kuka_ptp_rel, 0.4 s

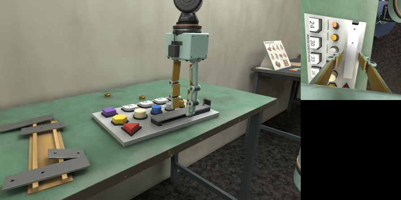R joints 50 29 133 1 18 132, 382 -415 911, 1 0 -100, 6 100 0, 66. Torso joints 107. Base. Camera 891 67 1153, -58 -76 -31, -79 61 0

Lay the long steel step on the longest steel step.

PTP_REL {A1 -0.55, A2 -1.24, A3 -2.54, A4 -0.28, A5 3.81, A6 -4.71}
